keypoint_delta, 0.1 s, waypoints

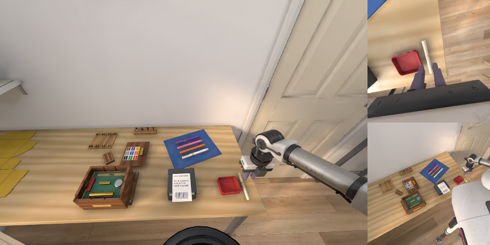R 280 568 304, 1 100 -1, 100 -1 5, 21. Base. Camera 655, 0 65 76, 100 0 0

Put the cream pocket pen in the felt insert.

R500512500500500500500500500 B500500500
